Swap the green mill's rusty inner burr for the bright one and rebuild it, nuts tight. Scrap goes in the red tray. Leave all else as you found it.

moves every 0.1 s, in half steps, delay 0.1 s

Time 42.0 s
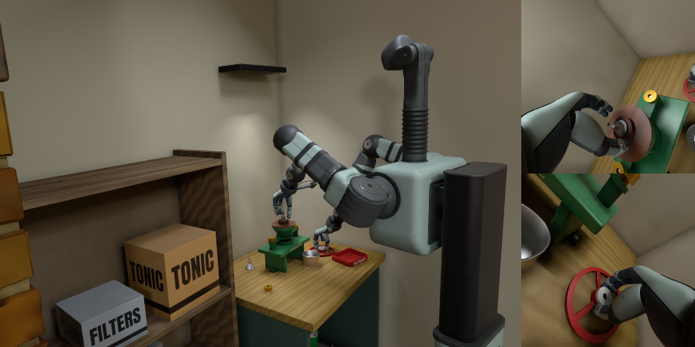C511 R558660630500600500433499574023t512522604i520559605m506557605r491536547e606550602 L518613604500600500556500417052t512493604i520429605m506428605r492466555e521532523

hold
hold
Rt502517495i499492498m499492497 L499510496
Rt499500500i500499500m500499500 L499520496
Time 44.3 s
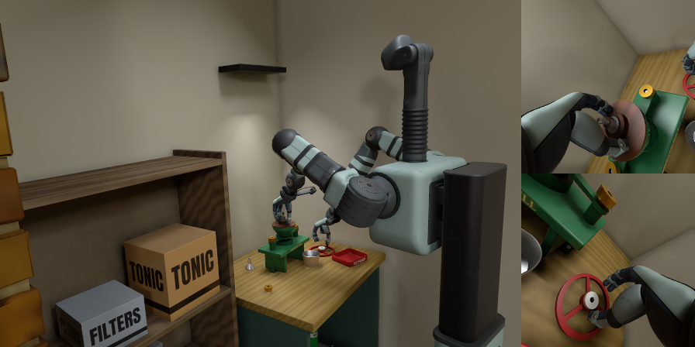C511 R558651630500600500433500574046t512510605i520569605m505569605r491534556e608542601 L517619604500600500556500417052t512493604i520429605m506428605r492466555e520535524

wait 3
Rt500503500i500497500m500497500 Lt500495500i500504500m500503500
Rt500505500 Lt500494500i500505500m500505500
Rt500501500i500499500m500499500 Lt500494500i500505500
Rt500503500i500498500m500498500 Lt500495500i500505500m500505500
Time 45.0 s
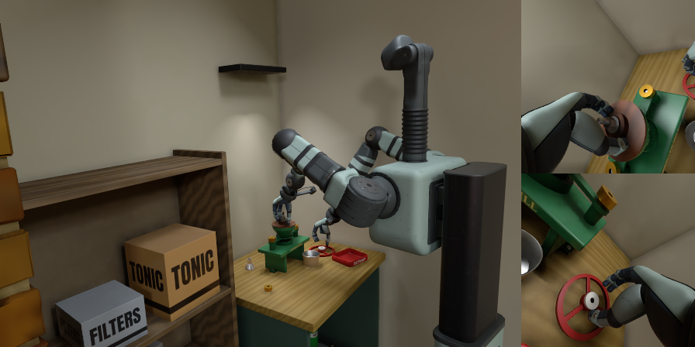C511 R558651630500600500433500574042t512512605i520567605m505567605r491534556e608542601 L517619604500600500556500417046t512490604i520431605m506431605r492466555e520535524

Rt500499500i500499500m500499500 Lt500496500i500505500m500505500
Lt500496500i500505500m500505500
Rt500499500 Lt500501500i500501500m500505500
Lt500495500i500502500m500501500
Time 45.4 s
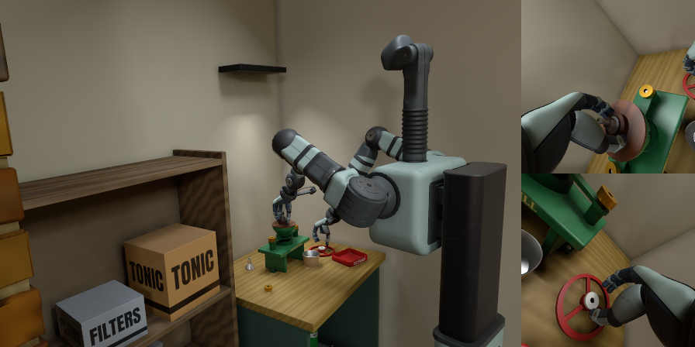C511 R558651630500600500433500574040t512513605i520566605m505565605r491534556e608542601 L517619604500600500556500417038t512486605i520436605m506436605r492466555e520535524

Lt501486498i499505499m500504499r500500498
Lt502478495i499510498m499507498
L502494498t502478495m499509497r500500497
L502486498t502478495i499513498m499512497
L502472498r500500498
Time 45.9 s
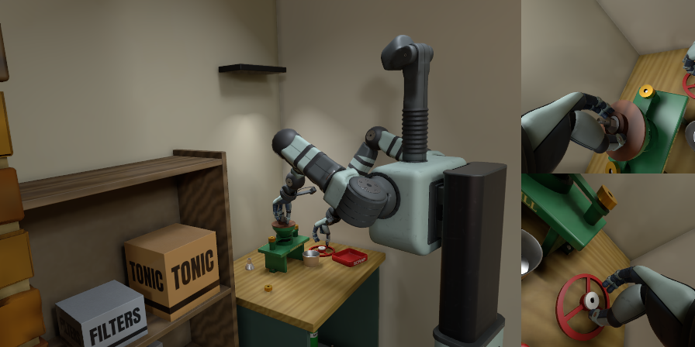C511 R558651630500600500433500574040t512513605i520566605m505565605r491534556e608542601 L517618604500600500556500417035t513484604i520437605m505436605r492466553e520535524

L501456496r500500498
R502492498 L499440496t501478494m500511497r500500498
R499478496500496500500 L499432496
R497458495500492500500 L510428490r500500498e506470482
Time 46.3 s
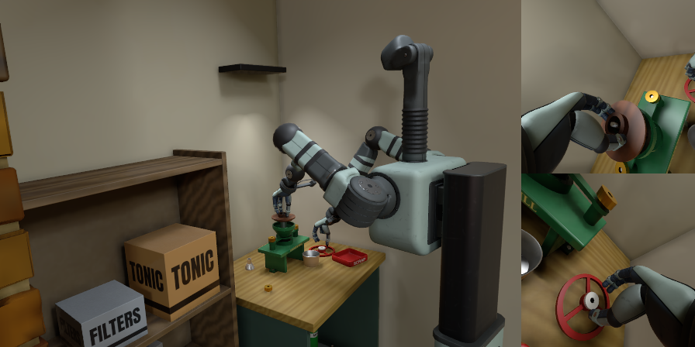C511 R558651630500600500433500574040t512513605i520566605m505565605r491534556e609542601 L517610604500600500556500417034t513485605i520438606m505437605r492466551e521530521

R490434492500490500500 L524428476500504500500
R481418486500486500500 L539458463500508500500
R471412478500484500500e518448478 L552512450500508500500r500499498
R463416471500484500500 L554556445500508500500
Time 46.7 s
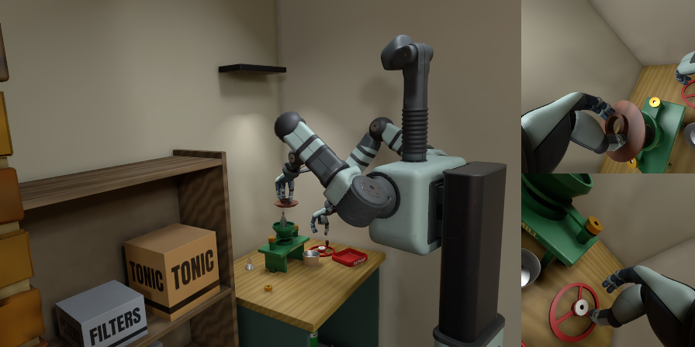C511 R555638629500600500427500569040t512513605i520566605m505565605r491534556e612532598 L522596600500600500553500415034t512484604i520438606m505437605r492466549e522522515

R455420471500484500500 L550574448500508500500
R448424466500484500500 L549580452500510500500
R445428463500484500500 L546582457500510500500r500499499
R440434460500484500500 L544584458500508500500e494540530
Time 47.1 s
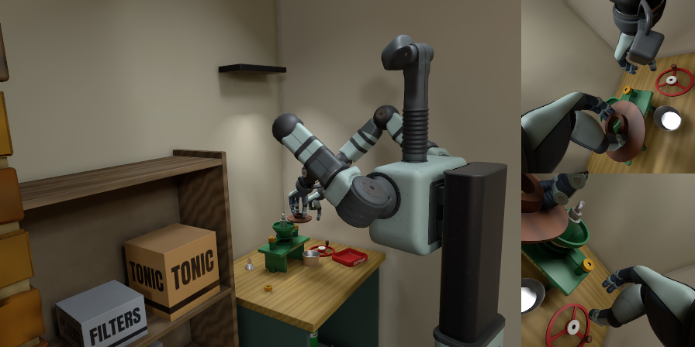C511 R546620622500600500420500559040t512513605i520566605m505565605r491534556e613522591 L533611589500600500547500412034t512484604i520438606m505437605r492465547e520524516

R437440456500484500500 L542584458500508498500
R432448453500484500500 L542588460500508498500
R428458450500484500500 L539590463500508500500
R428480450500484500500 L537590465500510500500
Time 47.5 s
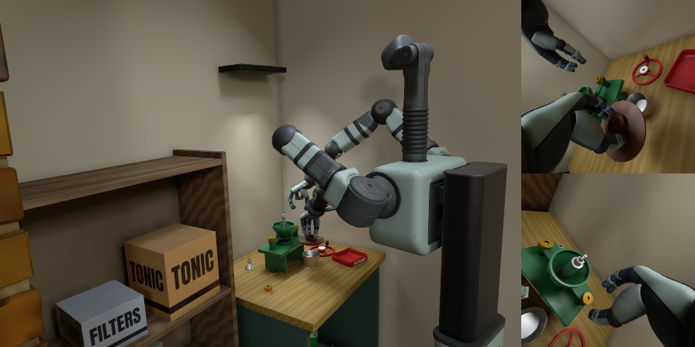C511 R532607613500600500413500549040t512513605i520566605m505565605r491534556e608517584 L543630580500600500542500409034t512484604i520438606m505437605r492464547e520533523

R432506453500486500500 L535590466500510500500
R452524466500488502500 L529584471500508500500
R476530483500492502500 L520570479500506500500e503564522
R495522495500496500500 L514550489
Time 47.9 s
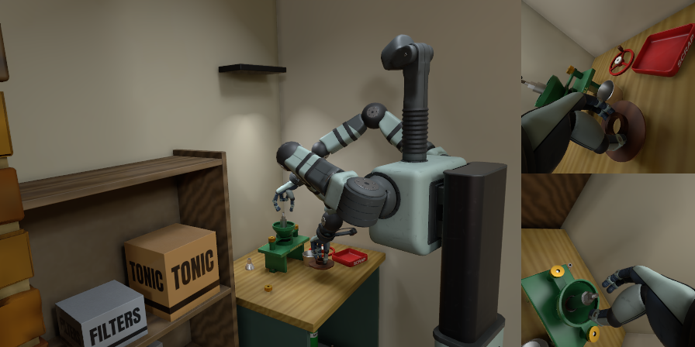C511 R517607604500600500408500539040t512513605i520566605m505565605r491534556e599521579 L550650573500600500536500407034t512484604i520438606m505437605r492464547e523547531

L507528494
L502514498
L502510498
L500508498
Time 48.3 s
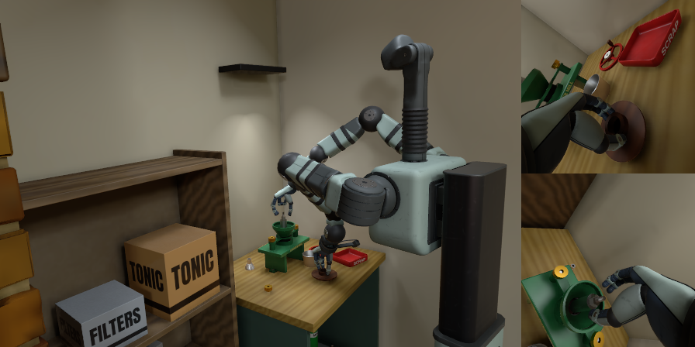C511 R517610604500600500407500538040t512513605i520566605m505565605r491534556e597523580 L552658572500600500535500406034t512484604i520438606m505437605r492464547e523554533

L500504498
hold
hold
hold
R502508498 Lt501483497i498509498m500508498
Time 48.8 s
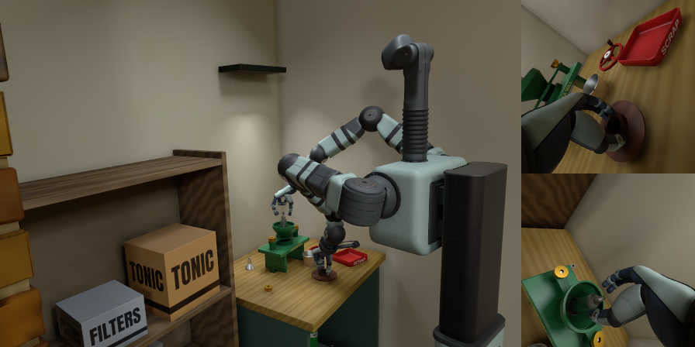C511 R517610604500600500407500538040t512513605i520566605m505565605r491534556e597523580 L552659572500600500535500406034t512484604i520438606m505437605r492464547e523555533

R502518498 L501502496t500494499i499503499m500503499
R500528500 Lt500501500i500499500m500499500
R500532500
R500528498 Li500499500m500499500
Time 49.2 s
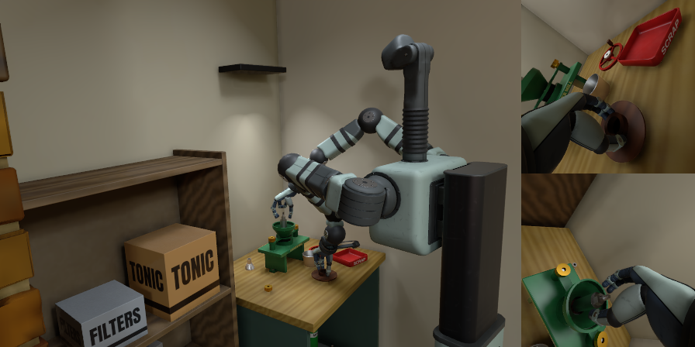C511 R517614604500600500407500538040t512513605i520566605m505565605r491534556e596525581 L552659572500600500535500406036t512486604i520437605m505437605r492464547e523555533

R502520498 L502496498t500501500i500499500m500499500
R502510498 L502484498t500502500i500497500m500497500
L502470498t500506500i500493500m500493500r500501502
L502462498t501507500i500492500m500493500r500502505
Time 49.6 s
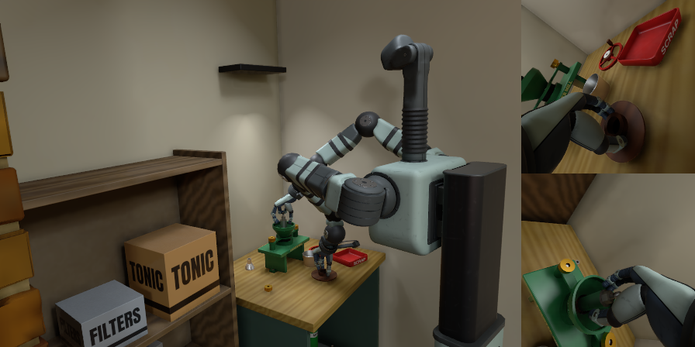C511 R516619604500600500407500538040t512513605i520566605m505565605r491534556e594527582 L552658572500600500534500406040t512487604i520436606m505435605r492464547e523554533

L502466498t501505500r500502505
L500478500i500498500m500498500r500501505
Lr500500504
R502500500 Lr500500503
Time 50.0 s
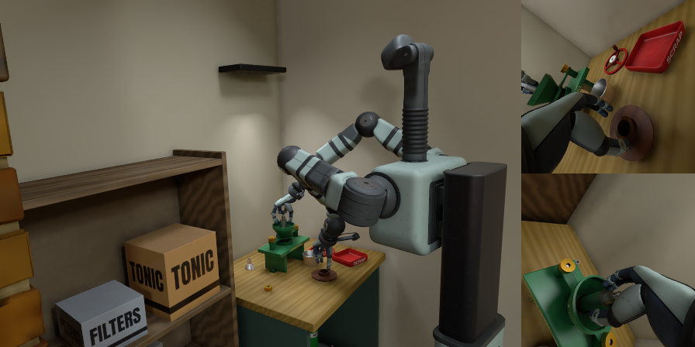C511 R516619604500600500407500538040t512513605i520566605m505565605r491534556e594527582 L552651572500600500535500406053t513493604i520428606m505428605r492466552e523548532

L502500498r500500502
hold
R502498498 Lt500499500r500500501
L503500497
hold
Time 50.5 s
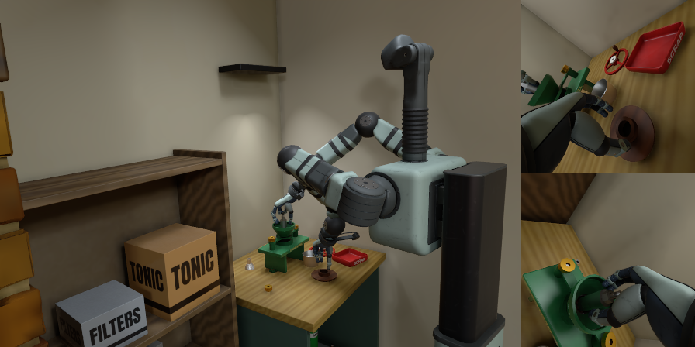C511 R516619604500600500407500538040t512513605i520566605m505565605r491534556e594528582 L552651572500600500535500406053t513494604i520428606m505428605r492466555e523548532

hold
hold
Rt500504500i500496500m500496500 Lt500496500i500502500m500504500
Rt500505500i500495500m500495500 Lt500495500i500504500m500505500
Rt500505500i500495500m500495500 Lt500495500m500505500
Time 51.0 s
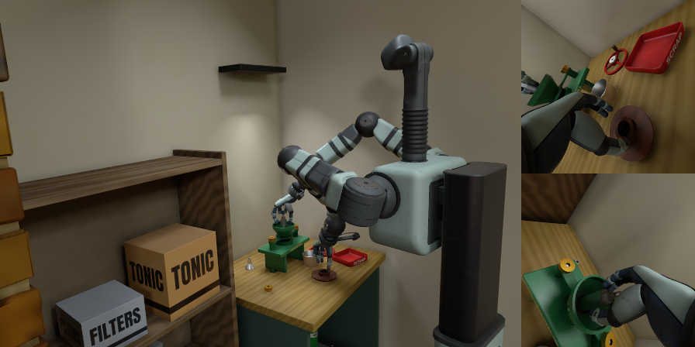C511 R516619604500600500407500538037t512514605i520564605m505563605r491534556e594528582 L552651572500600500535500406049t513491604i520429606m505430605r492466555e523548532

Rt500505500i500495500m500495500 Li500504500m500504500
Rt500505500i500495500m500495500 Lt500495500
Rt500505500i500495500m500495500 Lt499500500i500501500
Rt500505500i500495500m500495500 Lt500496500i500503500m500502500
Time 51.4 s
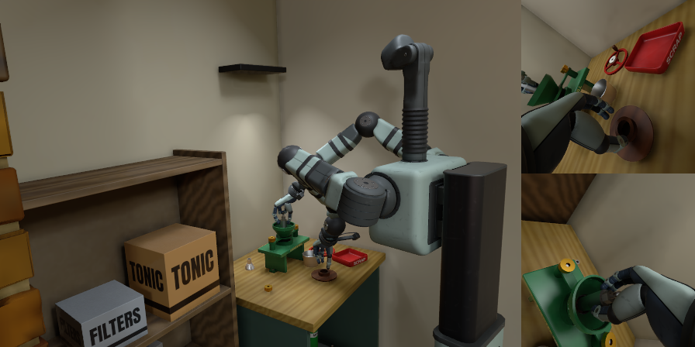C511 R516619604500600500407500538025t513520605i520558605m505557605r491534556e594528582 L552651572500600500535500406040t513486605i520433606m505434605r492466555e523548532

Rt500500499i500495500m500495500 Lt500501500i500501500m501500500
Ri500495500m500499500
Rt500506499i500498500m500498499 Lm500499500
Rt501516496i499496498m500495497r500500498
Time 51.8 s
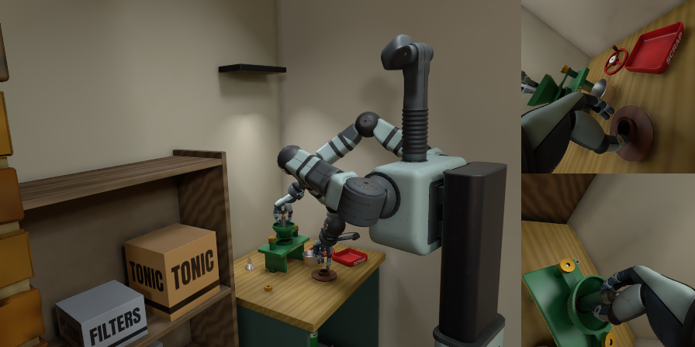C511 R516619604500600500407500538022t512519604i520554606m505554606r491534556e594528582 L552651572500600500535500406039t513486605i520435606m506435605r492466556e523548532

Rt502522494i499493497m500492496
Rt502517495i499494497m500493497r500500497
Rt502516496i499493498
R500492498r500500498 L498492498
R500482498i498492498m499492497r500500498 L492480502
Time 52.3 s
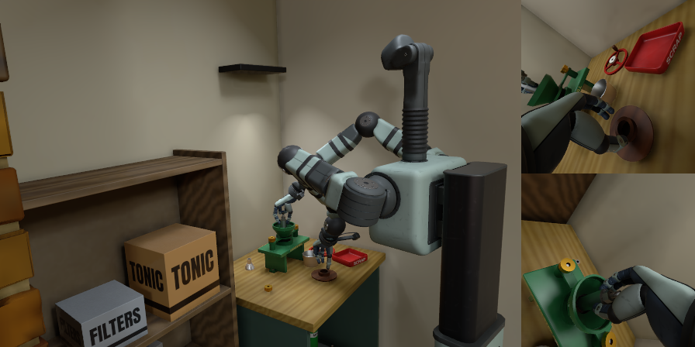C511 R517619604500600500407500538018t513523604i520554605m506554605r491534553e594528582 L552651572500600500535500406040t513487605i520435606m505434605r492466556e523548532

R502466498t501517495r500500498 L480462504
R502448498t502519494i498491497m499491497r500500498 L463442510
R502436498t502521493i499490497m500490496r500500498 L450430513
R500424498r500501498 L442426517500502500500e454456438
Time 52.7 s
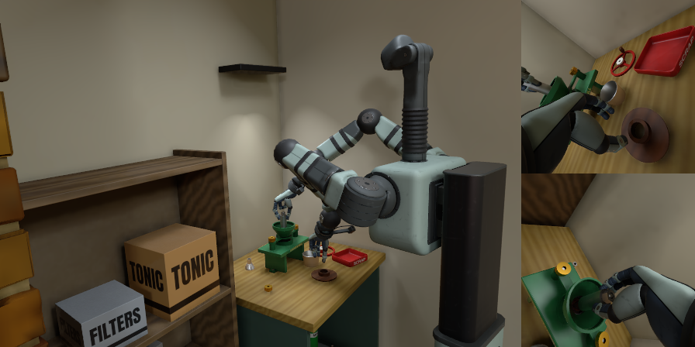C511 R517613604500600500407500538018t513523604i520554605m505554605r491534551e596524580 L547644573500600500535500406040t513487605i520435606m505434605r492466556e520541527

R500418498t502521493r500501498 L435424520
R502420498 L433428521
R508430510 L431432521
R521444532500504500500r500501499 L427436522
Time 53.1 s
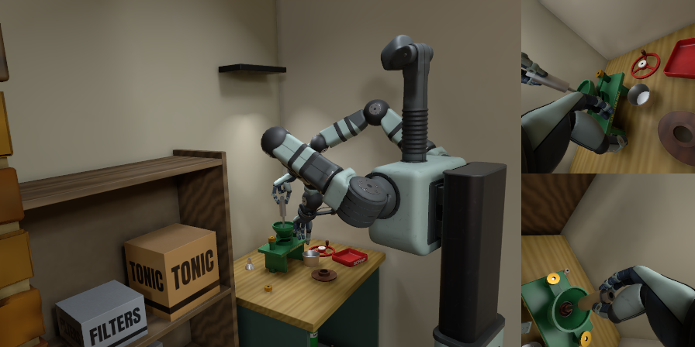C511 R516596604500600500407500538018t513523604i521554605m506554605r491535548e601516577 L533628578500600500534500406040t513487605i520435606m505434605r492466556e511531514

R534476552500508500500 L424444525
R538518563500510500500 L420456528
R539552565500508500500 L424484525500502500500
R538566559500508500500 L437526520
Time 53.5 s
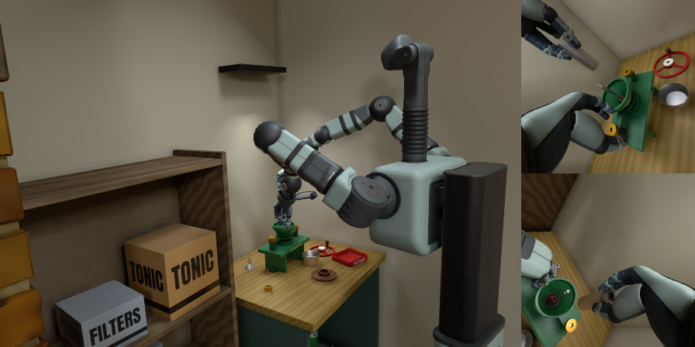C511 R522592614500600500409500542018t513523604i521554605m506554605r491536547e606515580 L515615584500600500533500406040t513487605i520435606m505434605r492466556e507528504

R534570554500508502500 L458546513
R532572550500508502500 L482540504
R530574545500508500500e497552544 L500524500
R529578541500510500500 L503510497
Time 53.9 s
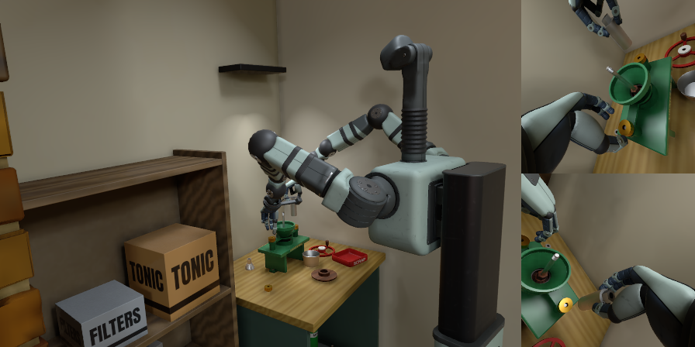C511 R529608627500600500412500547018t513523604i521554605m506554605r491536547e607523588 L505623587500600500533500405040t513487605i520435606m505434605r492466556e503534505

R526582535500508500500
R522586534500508500500
R517586529500508500500
R515588521502508500500
